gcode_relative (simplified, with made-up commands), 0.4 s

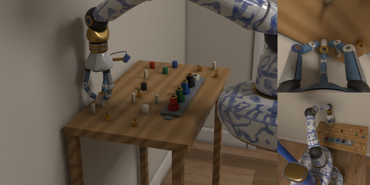R 618 43 40, 1 1 -100, -6 100 1, 30, tips 0 -23 147, 20 11 147, -20 12 146. Base. Camera -12 1306 625, 34 -86 -38, -93 -35 -3

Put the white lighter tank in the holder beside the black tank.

G91 G1 X-0.4 Y0.2 Z-4.5 A0.0 B0.1 C-0.5 S29.2
M100 (thumb) 0.0 2.3 0.1
M100 (index) -2.9 -1.9 0.1
M100 (middle) 2.0 -0.9 0.5
